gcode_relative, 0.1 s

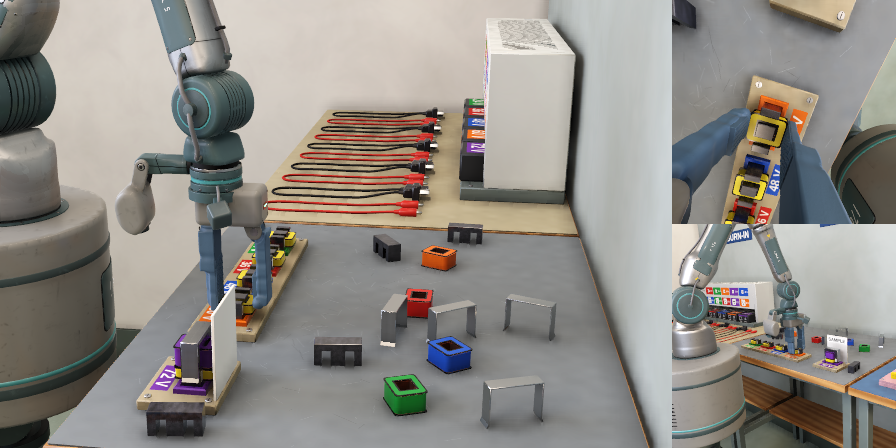R 302 -265 34, 1 -1 -100, -92 39 -1, 42. Camera 152 -1392 481, 25 92 -29, 97 -26 0

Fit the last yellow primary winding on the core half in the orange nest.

G91 G1 X0.0 Y0.0 Z0.0 A0.0 B0.0 C0.0 S52.3
